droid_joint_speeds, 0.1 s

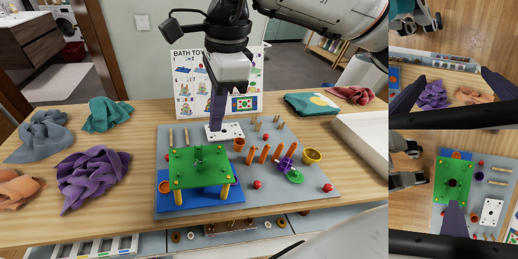R joints 107 47 -81 112 -71 105 -5, 390 -195 265, 1 0 -100, 96 -29 1, 0. L joints 142 67 -103 110 -58 115 -131, 330 329 355, 0 0 -100, 0 100 0, 128. Torso joints 386. Base. Head -24 43. Camera 146 -34 520, 67 -30 -68, -41 -91 0

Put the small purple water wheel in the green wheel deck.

[-0.06, 0.29, -0.01, 0.17, -0.05, -0.02, 0.04, 1.00, 0.01, -0.01, 0.00, 0.01, 0.01, 0.00, 0.02, 0.00, -0.001, 0.000, 0.000, 0.00, 0.00, 0.00]
